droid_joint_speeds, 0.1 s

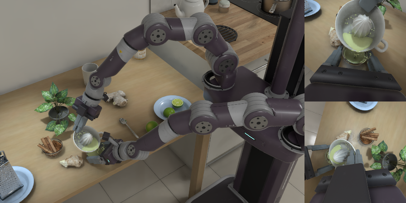R joints 25 35 37 67 -139 -15 88, 590 -390 120, 51 -4 -86, 41 -87 28, 5. L joints -39 89 1 47 121 24 43, 559 -314 28, 38 -76 -52, -90 -44 -1, 73. Torso joints 689. Camera 898 534 1065, -44 -61 -65, -82 58 1

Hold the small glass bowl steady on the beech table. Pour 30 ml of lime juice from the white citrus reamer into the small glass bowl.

[0.00, 0.00, 0.00, 0.00, 0.00, 0.00, 0.00, 1.00, 0.00, 0.00, 0.00, 0.00, 0.00, 0.00, 0.00, 0.26, 0.000]
